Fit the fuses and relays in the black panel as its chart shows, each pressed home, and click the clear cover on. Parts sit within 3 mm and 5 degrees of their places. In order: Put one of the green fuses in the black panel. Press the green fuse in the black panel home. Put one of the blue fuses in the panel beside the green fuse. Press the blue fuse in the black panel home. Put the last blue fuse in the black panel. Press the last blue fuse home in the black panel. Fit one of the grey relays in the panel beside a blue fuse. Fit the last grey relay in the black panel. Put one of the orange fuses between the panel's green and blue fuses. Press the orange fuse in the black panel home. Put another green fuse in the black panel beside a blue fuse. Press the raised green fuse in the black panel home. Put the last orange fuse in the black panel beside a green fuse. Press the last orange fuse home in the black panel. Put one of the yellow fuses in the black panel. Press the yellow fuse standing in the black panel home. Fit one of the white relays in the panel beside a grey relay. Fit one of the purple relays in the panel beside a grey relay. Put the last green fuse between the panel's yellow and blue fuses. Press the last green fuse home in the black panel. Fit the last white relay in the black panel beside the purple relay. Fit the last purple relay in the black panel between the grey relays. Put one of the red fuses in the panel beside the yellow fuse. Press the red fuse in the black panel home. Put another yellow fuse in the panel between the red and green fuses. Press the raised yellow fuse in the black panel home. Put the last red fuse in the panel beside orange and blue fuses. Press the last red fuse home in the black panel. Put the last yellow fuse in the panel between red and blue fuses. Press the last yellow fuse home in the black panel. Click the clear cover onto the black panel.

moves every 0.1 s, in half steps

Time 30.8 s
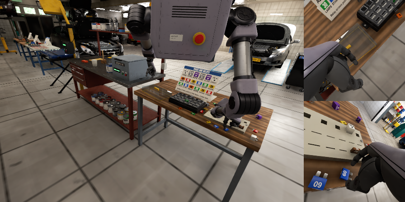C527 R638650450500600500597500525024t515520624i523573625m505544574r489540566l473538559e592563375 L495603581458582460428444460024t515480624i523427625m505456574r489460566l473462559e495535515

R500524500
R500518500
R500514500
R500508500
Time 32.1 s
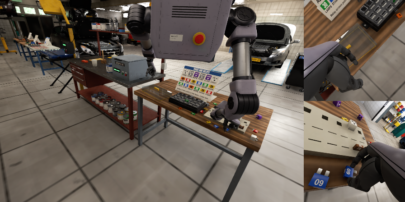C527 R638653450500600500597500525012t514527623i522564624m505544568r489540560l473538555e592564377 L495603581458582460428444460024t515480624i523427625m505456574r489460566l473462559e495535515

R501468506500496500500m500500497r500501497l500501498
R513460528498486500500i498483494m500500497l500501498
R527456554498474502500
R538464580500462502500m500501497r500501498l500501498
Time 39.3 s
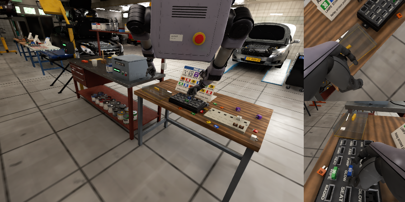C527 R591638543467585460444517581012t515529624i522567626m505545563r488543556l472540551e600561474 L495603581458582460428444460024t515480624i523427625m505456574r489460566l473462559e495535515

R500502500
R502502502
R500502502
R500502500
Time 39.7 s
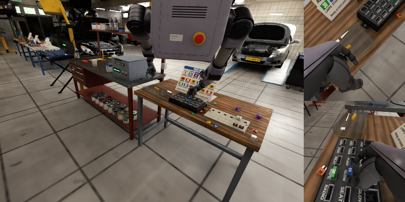C527 R591638543467585460444517581012t515529624i522567626m505545563r488543556l472540551e600561474 L495603581458582460428444460024t515480624i523427625m505456574r489460566l473462559e495535515

hold
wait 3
R498502502
hold
R496500501502500502500
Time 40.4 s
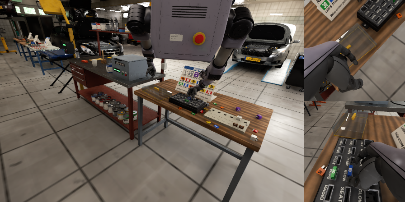C527 R591638543467585460444517581012t515529624i522566626m505545563r488543556l472540551e600560475 L495603581458582460428444460024t515480624i523427625m505456574r489460566l473462559e495535515

R495502497503500506500
R502504498505500507500
R506502501510500508500t502514496
R506504497510500510500
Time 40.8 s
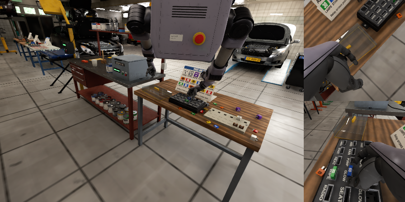C527 R591639543463586463443510581012t515528624i522566626m505545563r488543556l472540551e602561474 L495603581458582460428444460024t515480624i523427625m505456574r489460566l473462559e495535515

R505506493510500512500
Rt502516496i499485496
Rt503519494i499482494
Rt503521493i498479492
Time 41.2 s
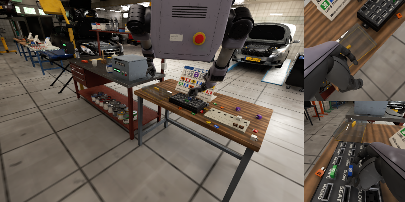C527 R591639543459585468443503582012t514529624i522566626m505545563r488543556l472540551e604561473 L495603581458582460428444460024t515480624i523427625m505456574r489460566l473462559e495535515

Rt504524492i498476491
R497504496t505528489i498472488
R497506496t505529489
R497508494
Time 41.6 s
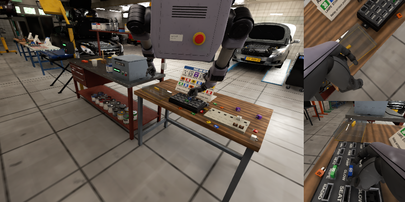C527 R591639543459585468443503582011t513529623i522566625m505545563r488543556l472540551e604561473 L495603581458582460428444460024t515480624i523427625m505456574r489460566l473462559e495535515

R495510495t506527490
R495512493
Rt506526491i498474490
hold
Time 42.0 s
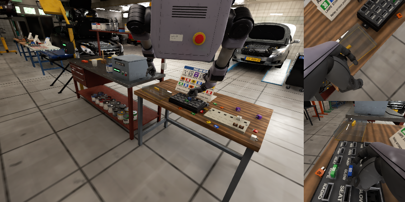C527 R591640542459585468443503582011t514529624i522566625m505545563r488543556l472540551e604561473 L495603581458582460428444460024t515480624i523427625m505456574r489460566l473462559e495535515

hold
Rt502513496i499487496
R497504496t499500500i500499500
R497502496t500499500i500501500
R499496496
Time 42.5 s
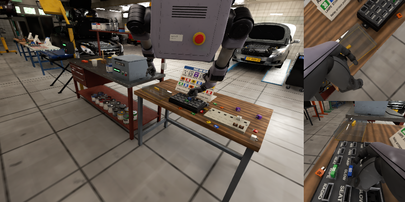C527 R591640542459585468443503582014t513527624i522567626m505545563r488543556l472540551e604561473 L495603581458582460428444460024t515480624i523427625m505456574r489460566l473462559e495535515

R499480496t501500500
R500464498t500499500i500500499
R500474500t500496500i500503500
Rt500495500m500499502r500499502l500499502
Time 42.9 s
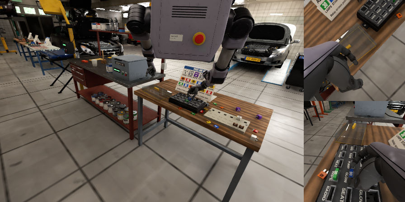C527 R591635542459585468443503582016t513526624i522569625m505545563r488543556l472540551e603564468 L495603581458582460428444460024t515480624i523427625m505456574r489460566l473462559e495535515

R500500500t501496500i500502500m500499506r500499505l500499504
Rr500499505l500499505
Rt502502501i500498500m500499509r500498508l500498507
R500500500502502498500t501506500i500494500
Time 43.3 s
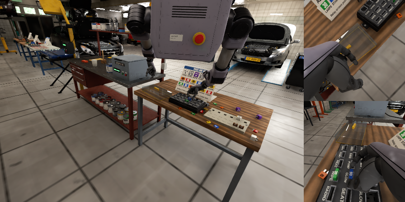C527 R591635542459585467443503582019t515522624i523570625m505544570r489541562l473538556e603564468 L495603581458582460428444460024t515480624i523427625m505456574r489460566l473462559e495535515

R498498500503504493500t500509500i499491500
R496498499504504491500t500510500i499490500
R498498500506504491500t500502500i500498500
R498500500506506489500t501510497i499489496m500500498r500501498l500500499
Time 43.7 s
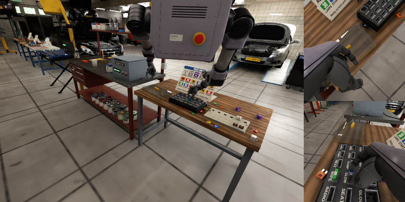C527 R591635542463588471445504584004t515532624i522560626m505543574r489540566l473537559e601567464 L495603581458582460428444460024t515480624i523427625m505456574r489460566l473462559e495535515

R498500500506506489500t500501500i500497500m500501500r500501500l500501500
R496498499504504489500t500502501i500498501
R498498498504504489500m500500501r500500501l500500501
R498498500504504491500t501504499i500495498
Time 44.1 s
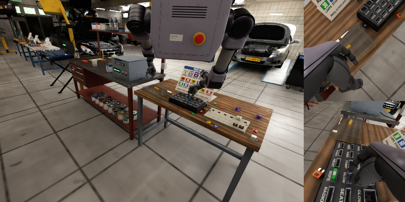C527 R591634542470592476449505586001t515535624i521557626m505544574r489541566l473538559e597570459 L495603581458582460428444460024t515480624i523427625m505456574r489460566l473462559e495535515

R498500500505504493500t502515495i499484494m500500497r500500497l500500498
R498506500t500501500i500501500m500500501r500499500l500500499
R498514500m500500501l500500501
R500516500r500500502l500500501
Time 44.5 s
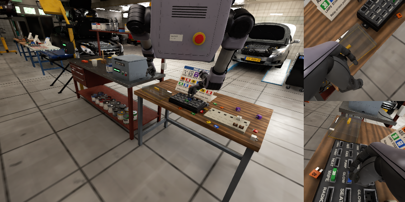C527 R590635543472594479451505587000t516539624i521554624m505543574r489540565l473538559e595570458 L495603581458582460428444460024t515480624i523427625m505456574r489460566l473462559e495535515

R500518498t499497501i500503501
R499520494i500503502
R499522494t497497501i500504502
R499516494
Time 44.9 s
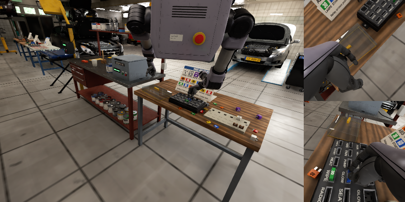C527 R591637543472594479451505587000t517538624i521555625m505543574r489540566l473538559e595570459 L495603581458582460428444460024t515480624i523427625m505456574r489460566l473462559e495535515

Rt496496501i500504501
hold
Rt495495501i500504501
Rt495494501i501506501
R498508492t494489501i501510501
R498498492t494484501i502515501
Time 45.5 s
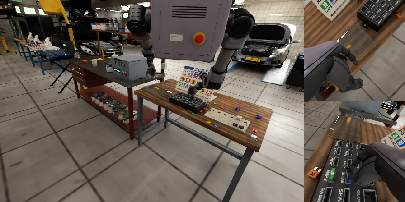C527 R590637543472594479451505587000t516538624i522561626m505543574r489540566l473538559e595570459 L495603581458582460428444460024t515480624i523427625m505456574r489460566l473462559e495535515

R501482494t494478501i501510500
R507470493497502496500t499482499i501507499
R536472473489514486500t502494499i500504499
R565484445481528473500t503501500
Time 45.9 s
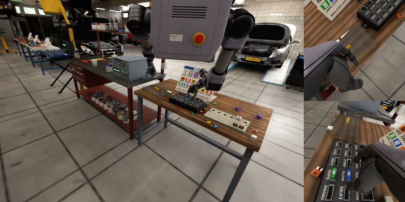C527 R594632540476594477455511589027t512516624i523572625m505543574r489540566l473538559e595572455 L495602581458582460428444460024t515480624i523427625m505456574r489460566l473462559e495535515

R582494427479536465500t503504500
R586500427480536461500
R588502426482536459500
R591500422484536456500
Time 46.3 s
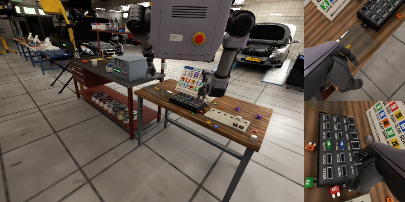C527 R613631523495594467487532594024t515520624i523573625m505543574r489540566l473538559e594576441 L495603581458582460428444460024t515480624i523427625m505456574r489460566l473462559e495535515

R589502420487534456500
R587504420493532452500
R584506417498530447500
R581508413502526445500
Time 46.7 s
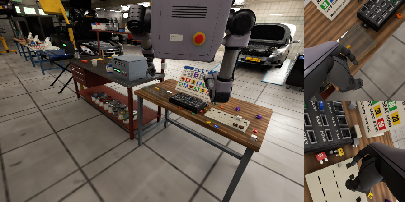C527 R633631505518590461523535591023t515520624i523573625m505543574r489540566l473538559e594578426 L495603581459582460428444460024t515480624i523427625m505456574r489460566l473462559e495535515

R576508408507522440500
R571510403512516437500
R552512409519504439500
R538512413521494441500
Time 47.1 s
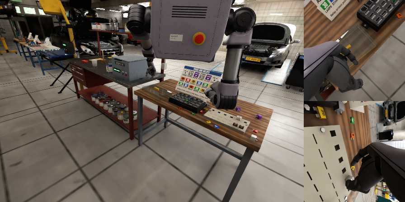C527 R649632486551578465545510589023t515520624i523573625m505543574r489540566l473538559e592576405 L495603581459582460428444460024t515480624i523427625m505456574r489460566l473462559e495535515

R516514424521484449500
R497516433520474457500
R479516441518466468500
R463516444516460475500
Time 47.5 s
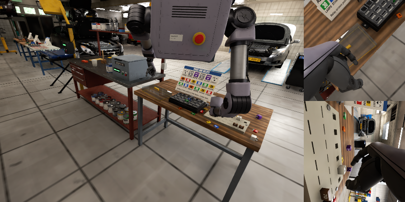C527 R650634472578561487528484594023t515520624i523573625m505543574r489540566l473538559e594569385 L495603581458582460428444460024t515480624i523427625m505456574r489460566l473462559e495535515

R446518449511452482500
R426522453506444489500
R408522456498440498500
R399522462489438504500
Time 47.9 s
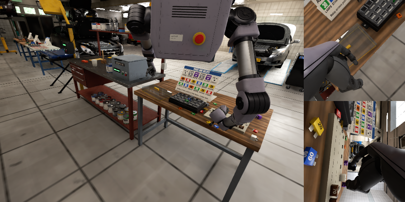C527 R635637463582553521489478597023t515520624i523573625m505543574r489540566l473538559e598560371 L495603581458582460428444460024t515480624i523427625m505456574r489460566l473462559e495535515

R413522472485448507500
R441520481487466509500
R470514492491482506500
R491506498
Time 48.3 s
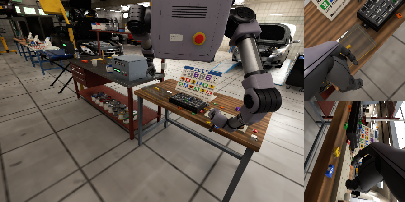C527 R620641460572558538464486592023t515520624i523573625m505543574r489540566l473538559e600555366 L495603581458582460428444460024t515480624i523427625m505456574r489460566l473462559e495535515

hold
hold
R500522498500496502500
R502544500
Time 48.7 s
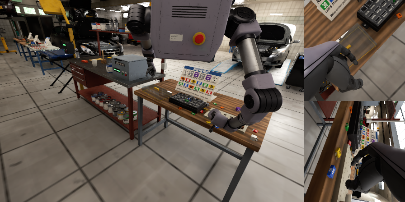C527 R620643459571559539462486591023t515520624i523573625m505543574r489540566l473538559e601555366 L495603581458582460428444460024t515480624i523427625m505456574r489460566l473462559e495535515

R502548502500498500500
R500542500
R500536498
R500526500
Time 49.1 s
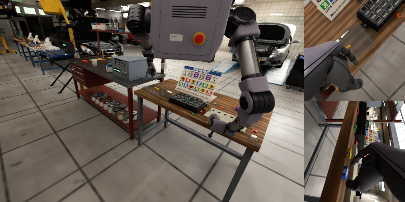C527 R620652459571559539461485591023t515520624i523573625m505543574r489540566l473538559e601560372 L495603581458582460428444460024t515480624i523427625m505456574r489460566l473462559e495535515

R500518500
R500514500
R500508500
Rt502500501
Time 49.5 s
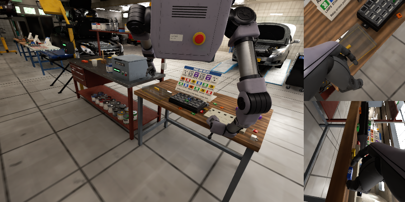C527 R620654460571559539461485591023t513520624i523573625m505543574r489540566l473538559e600561374 L495603581458582460428444460024t515480624i523427625m505456574r489460566l473462559e495535515

Rt502502500i500498500r500500499
Rt502507499i499493499m500500498r500500497l500500498
Rt503512498i499488498m500500497
Rt503520496i498480495m500500497r500500497l500500497
R501506496t503524493i498475491m500500497r500500497
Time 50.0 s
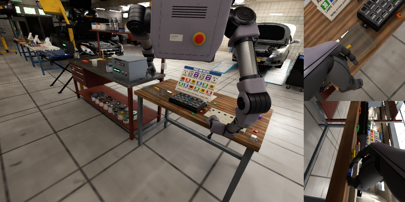C527 R620654460570559540461485591012t515528623i522567625m505544572r489540563l473538557e600562374 L495603581458582460428444460024t515480624i523427625m505456574r489460566l473462559e495535515

Ri498476491m500500497r500500497l500500498
R501504496t504522492i498474490m500500497r500500497l500500498
R501498496m500500497r500500497l500500498
R501490496t506522492m500500497l500501498
